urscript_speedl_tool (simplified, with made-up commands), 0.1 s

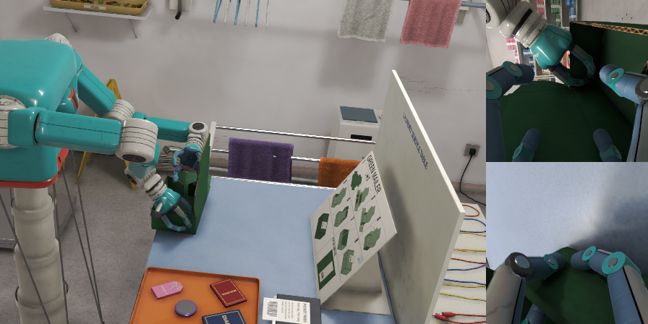R -78 1053 1470, 66 74 -11, -40 48 78, 9, tips 0 -13 123, 14 0 122, 0 10 122, -11 0 122. L -99 983 1645, -13 17 -98, -68 70 21, 78, tips 0 46 123, 46 0 123, 0 -45 123, -46 0 123. Base. Camera 1087, 4 49 87, 100 -9 0

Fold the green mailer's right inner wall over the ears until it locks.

right: speedl(in_tool([0.000, 0.000, 0.000, -0.08, 0.08, 0.00]), a=5)
right: rq_move(254)
right: set_thumb([0.000, -0.088, 0.072])
right: set_index([0.115, 0.000, 0.109])
right: set_middle([0.000, 0.109, 0.110])
right: set_ring([-0.109, 0.000, 0.110])
left: speedl(in_tool([0.000, 0.000, 0.000, 0.00, 0.00, 0.00]), a=5)
left: rq_move(92)
left: set_thumb([0.000, 0.000, 0.000])
left: set_index([0.000, 0.000, 0.000])
left: set_middle([0.000, 0.000, 0.000])
left: set_ring([0.000, 0.000, 0.000])
set_base([0.000, 0.000, 0.00])
